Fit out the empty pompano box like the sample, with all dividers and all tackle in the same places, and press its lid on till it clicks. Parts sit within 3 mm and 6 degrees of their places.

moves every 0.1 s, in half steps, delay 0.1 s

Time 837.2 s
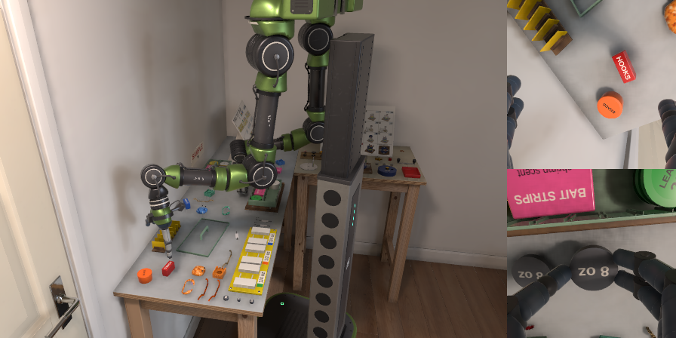C524 R483706652500600500481500402039t500472645i512528646m488529646e564631640 L415683518480594528554534423126t500575645i512426647m488426647e500631538

R585468495
R617488492
R633500494
R631504494
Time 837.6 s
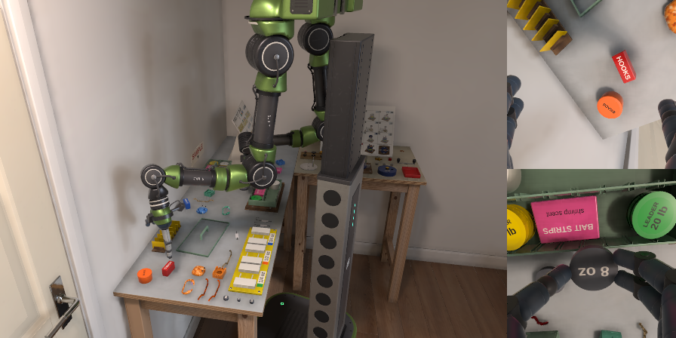C524 R495699651500600500481500402039t500472645i512528646m488529646e576629641 L415683518480594528554534423126t500575645i512426647m488426647e500631538

R609510495
R581520494
R549520497
R524514499
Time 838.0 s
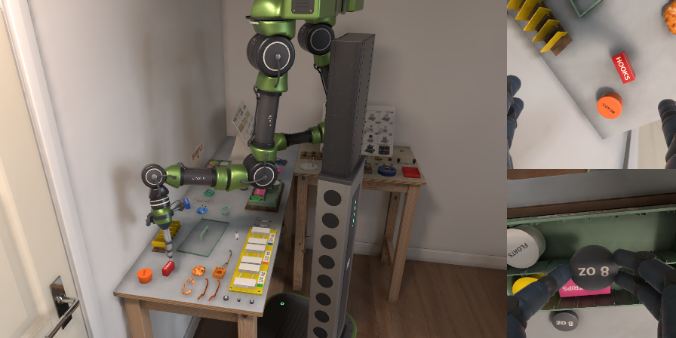C524 R515701649500600500481500402039t500472645i512528646m488529646e593624646 L416682518480594528554534423126t500575645i512426647m488426647e500631538

hold
hold
hold
R502510500498502502500t500513497m500489497
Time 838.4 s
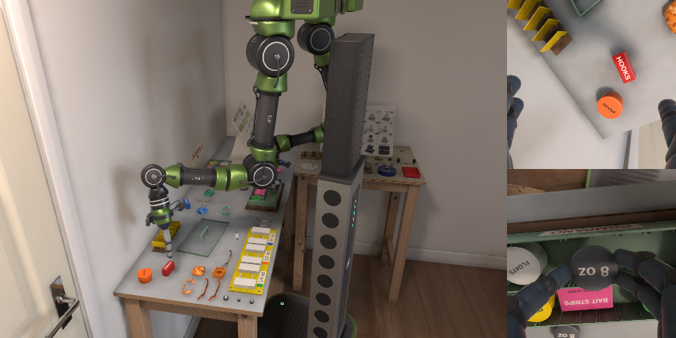C524 R517703649500600500481500402039t500472645i512528646m488529646e595623647 L416683518480594528554534423126t500575645i512426647m488426647e500631538

R502522500t500511498i500490498m500491498
R502532500498500502500t500510498i500491498
R502536500t500509498i500492498m500493498
R502534500m500493499
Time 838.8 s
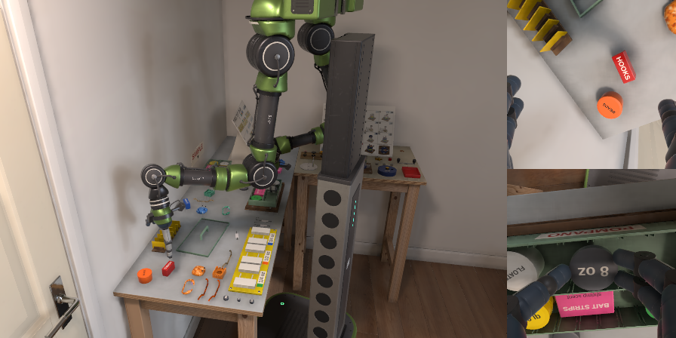C524 R517705649500600499480499402040t500472645i512528646m488529646e595623646 L416682518480594528554534423126t500575645i512426647m488426647e500631538

R502530500t500508498i500493498
R502520498m500494499
hold
R502502500t500507499
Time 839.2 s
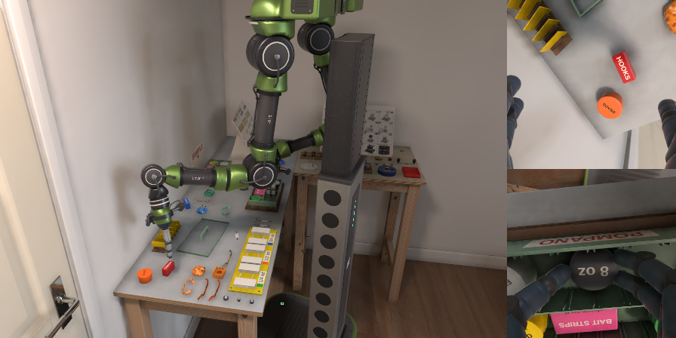C524 R517712649499600499481499402040t500472645i512528646m488529647e593624646 L416683518480594528554534423126t500575645i512426647m488426647e500631538

hold
Ri500493499
Ri500494499
R502500500t500504499i500497499m500497499 Lt500492500i500509500m500509500
Rt500500499i500500499m500499500 Lt500488500i500512500m500512500
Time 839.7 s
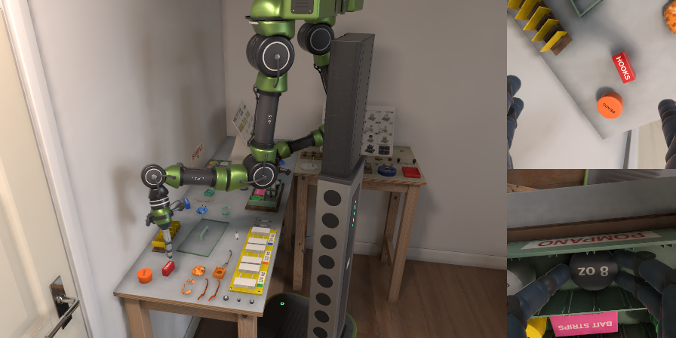C524 R517712649499600499481499402040t500471646i512529646m488529647e593624646 L416683518480594528554534423126t500575645i512426647m488426647e500631538

Rt500498500i500501500m500502500 Lt500488500i500511500m500511500
Rt500497500i500503500m500503500 Lt500489499i500511499m500511499
Rt500497500m500503500 Lt500489500i500511500m500511500
Lt500489500i500511500m500511500
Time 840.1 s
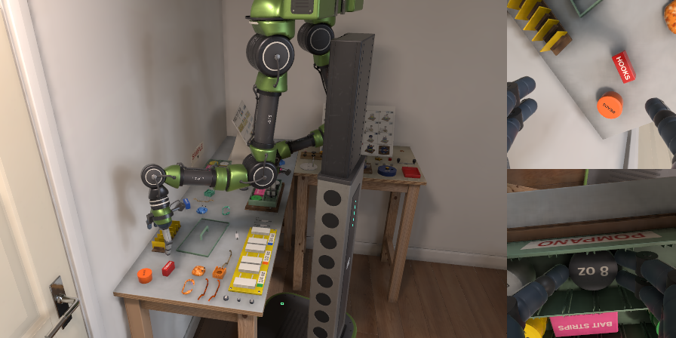C524 R517712649499600499481499402044t500470645i512530646m488531647e593624646 L416683518480594528554534423106t500562646i512439647m488439647e500631538

Rt500498500m500501500 Lt500488500i500512500m500512500
Lt500488500i500512500m500512500
Lt500489500i500512500m500512500
Lt500497500i500502500m500502500
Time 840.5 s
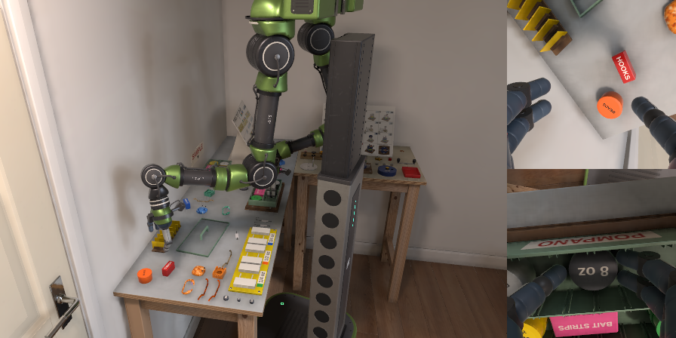C524 R517712649499600499481499402048t500467645i512532646m488532647e593624646 L416683518480594528554534423074t500546646i512455647m488455647e500631538

Lt500488498i500509499m500509499
Lt500495500i500504500m500504500
Lt500489499i500509499m500509499
Lt500501500i500501500m500501500
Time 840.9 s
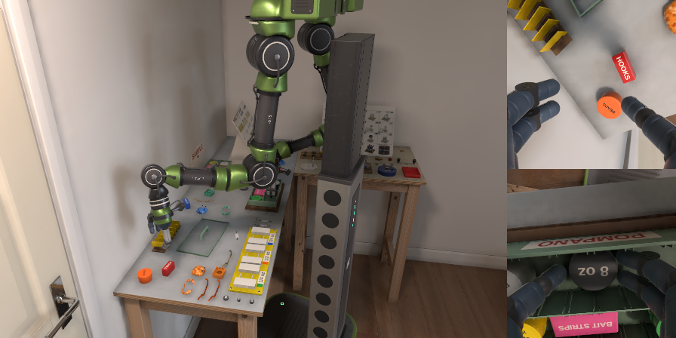C524 R518712649499600499481499402048t500467645i512532646m488532647e593624646 L416682518480594528554534423058t500537645i512462646m488462646e500631538

R502494498 L507496513502492502500t500502500
R502482498 L514494538507480507500
R502470500 L527490571513464511500
R502462500 L538488600516448518500
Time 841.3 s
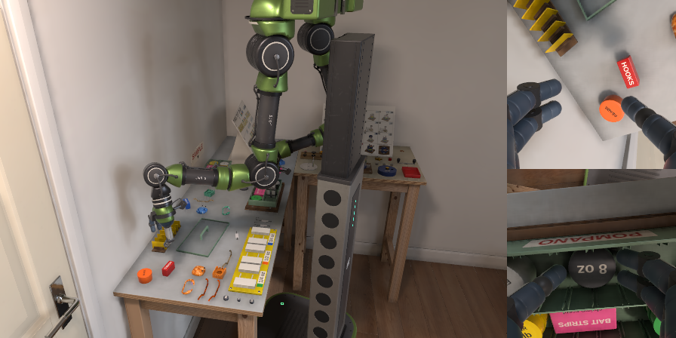C524 R517710649499600499481499402048t500467645i512532646m488532647e594624646 L417682521476593529558537428058t500538645i512463646m488463646e502631539

R502456500 L545488623514436516500
R502450500 L548492636509428509500
R495446514498500500500 L550496640506426505500
R482444536496500502500 L551498642504426504500
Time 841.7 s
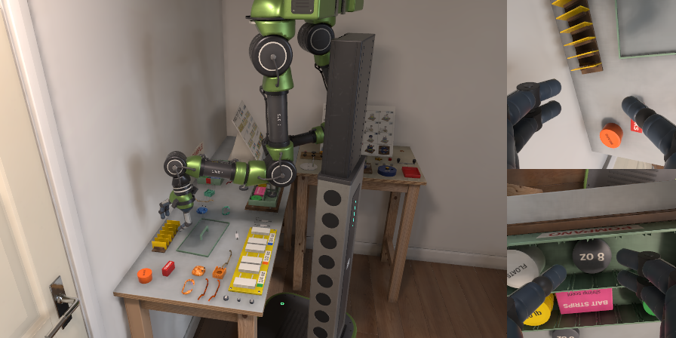C524 R518703649499600499481499402048t500467645i512532646m488532647e596623646 L424680543459589522577546457058t500538645i512463646m488463646e517631541

R467442567492500501500 L554500640504426502500
R452442597490500503500 L556500639502424498500
R443442619488500503500 L560504637503424492500
R442442631488500503500 L562508637505426486500
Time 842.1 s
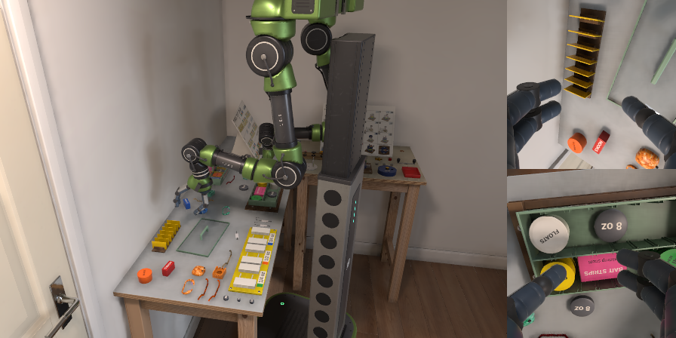C524 R512693661498600493481493402048t500467645i512532646m488532647e595623636 L433680566452588501588548495058t500538645i512463646m488463646e524630535

R452438636488500503500 L561514631508430477500
R467434637490500503500 L558520621514434463500
R496430634490500503500 L555524610521438456500
R529426628488500503500 L557524605525440456500
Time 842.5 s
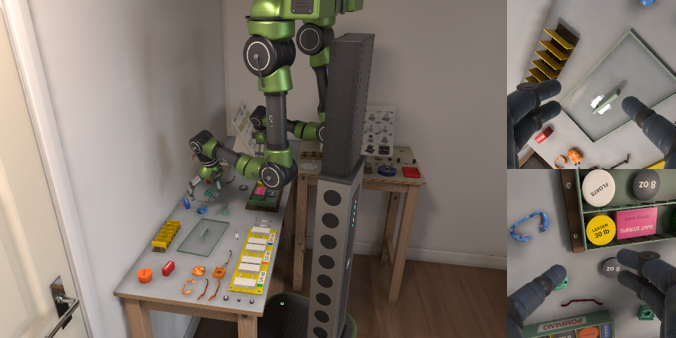C524 R504682684496599485481484403048t500467645i512532646m488532647e577628627 L444683587469594487588534535058t500538645i512463646m488463646e516631535

R565426613488500503500 L563520607526436465500
R592426596488500501500 L573514612523432474500
R612432578488500501500 L578510619518428484500
R624436565488500501500 L584506621515426490500
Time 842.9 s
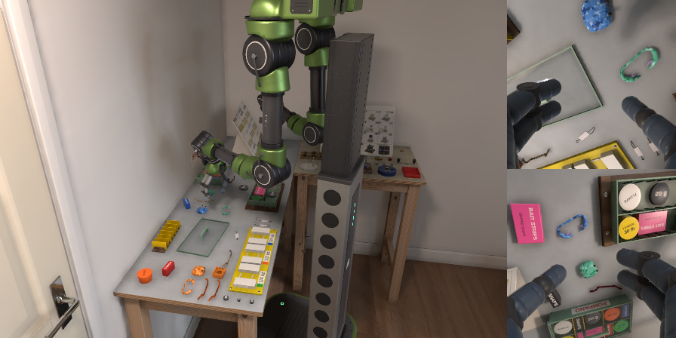C524 R516669703495597476481476405048t500467645i512532646m488532647e564631630 L456687606492599492571511569058t500538645i512463646m488463646e510631538

R625442555488500501500 L582506617513426493500
R620448547490500501500 L577506609513432495500
R603456537490498501500 L565504593512442497500
R582466527492498501500 L551502574512454499500
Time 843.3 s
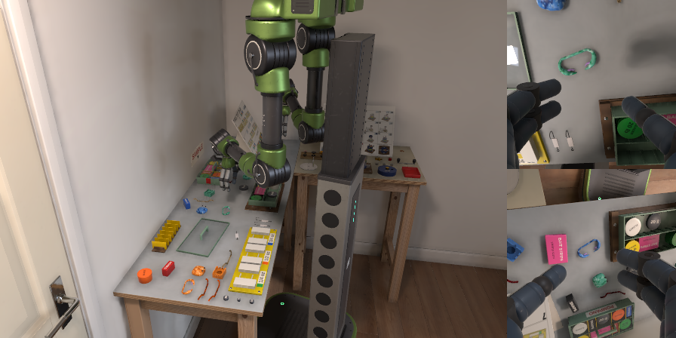C524 R537659713493595470481469407048t500467645i512532646m488532647e559631634 L471688626499600495537505593058t500538645i512463646m488463646e510631538

R556476518494500499500 L533500550510468499500
L517500526
hold
hold
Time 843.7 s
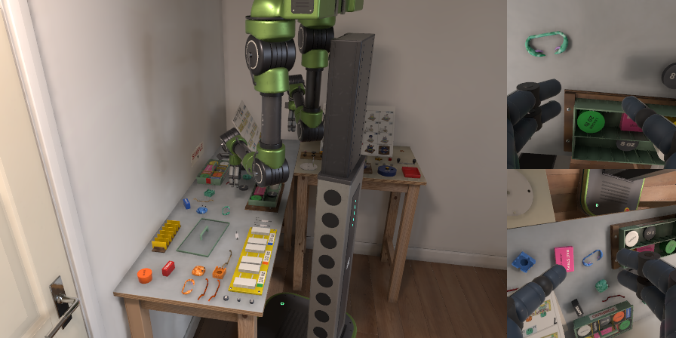C524 R546656716492594466482465408048t500467645i512532646m488532647e557631640 L477688634500600500519500598058t500538645i512463646m488463646e509631538

R500498496
hold
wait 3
R501498494 L498500496
hold
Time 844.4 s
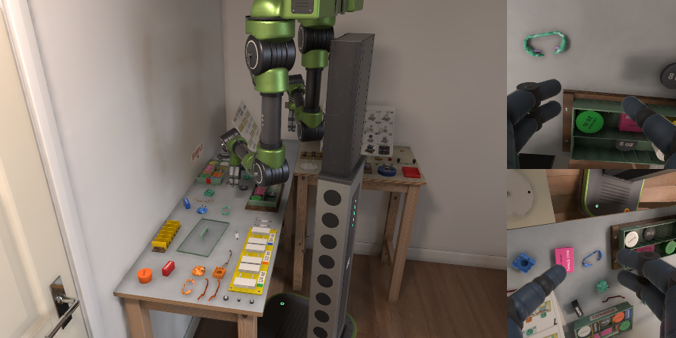C524 R546656716493594466481465408048t500467645i512532646m488532647e557631640 L477688634500600500519500598058t500538645i512463646m488463646e509631538

hold
hold
hold
B501497500
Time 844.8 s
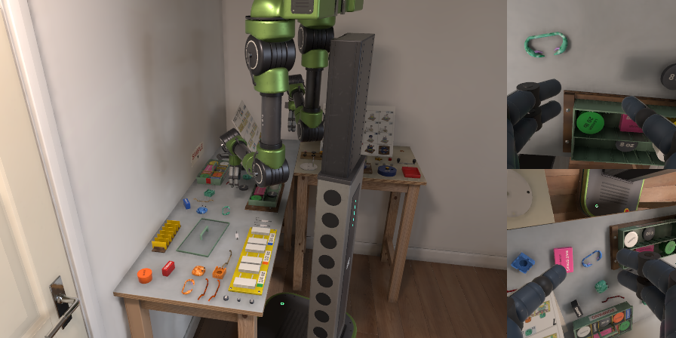C524 R546656715493594466481465408048t500467645i512532646m488532647e557631639 L476689634500600500519500598058t500538645i512463646m488463646e509631538

B504487500
B508473500
B511460500
B513452500
